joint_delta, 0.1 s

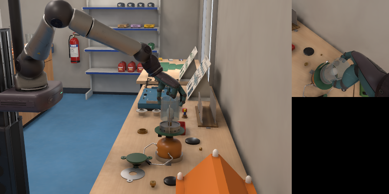R joints 41 52 57 91 102 -34 -131, 661 -22 251, -1 0 -100, 100 -1 -1, 72, tips 15 4 124, 24 92 125, 6 92 125, -10 42 56, -22 42 51. Torso joints 763. Base. Camera 679 -1325 632, -9 96 -27, 100 9 0

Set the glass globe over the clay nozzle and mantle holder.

R494505488503487510514485t502528498i498482500m500488499r500499501l500500500 B500500500
